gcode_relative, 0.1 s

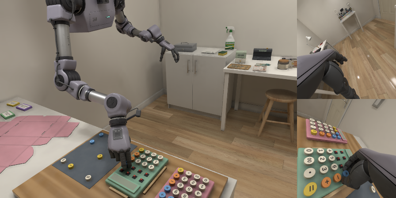R 448 -500 54, 2 -1 -100, 50 -87 2, 16, tips 14 31 124, 22 61 125, 5 62 124, -12 43 56, -28 40 51. L 326 366 202, 0 0 -100, -100 0 0, 96, tips 15 12 123, 26 -105 124, 5 -106 125, -16 -106 122, -40 -102 103. Base. Camera 800 -1012 588, -39 82 -42, 91 40 -8

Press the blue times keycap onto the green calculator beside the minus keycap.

T1 G91 G1 X0.5 Y0.2 Z9.0 A0.0 B0.0 C0.0 S22.5
T1 M100 (thumb) 0.0 -4.1 0.1
T1 M100 (index) 1.0 4.4 -0.9
T1 M100 (middle) 0.0 4.8 -0.2
